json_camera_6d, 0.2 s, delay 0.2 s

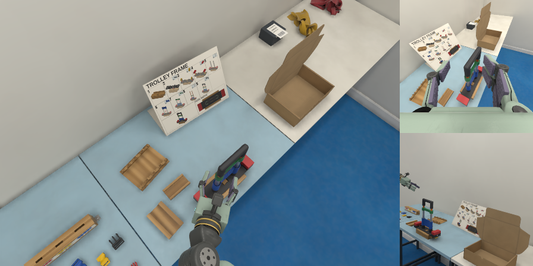R 58 142 725, 25 -57 79, 95 32 -7, 70. Base. Camera 1142, 3 -46 -89
{"arm": {"position": [0.058, 0.142, 0.725], "rotation": [0.210, -0.761, -0.614, 0.946, 0.317, -0.069], "gripper": 0.070}, "base": [0.000, 0.000, 0.000]}

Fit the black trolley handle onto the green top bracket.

{"done": true}
